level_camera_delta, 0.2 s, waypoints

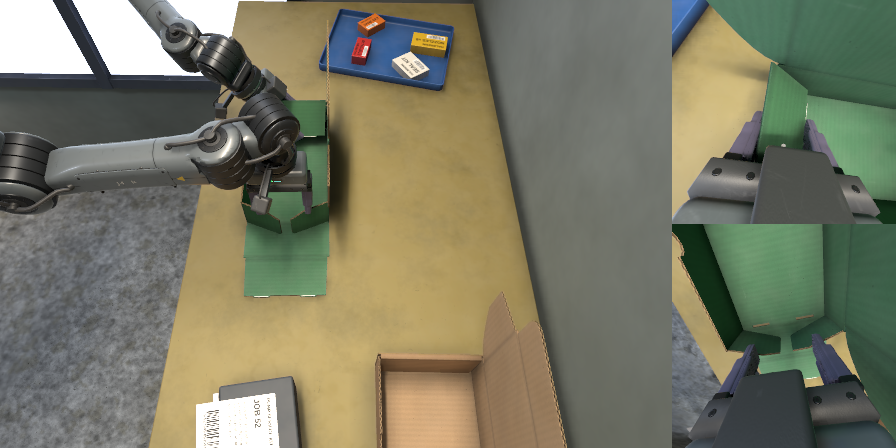R -94 717 469, 0 100 0, 100 0 2, 77. L -84 760 703, 61 79 -1, -1 -1 -100, 58. Base. Camera 800, 0 86 51, 100 0 0

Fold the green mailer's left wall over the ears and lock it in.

R495512500500500501499 L501500509501499499460 B500500500
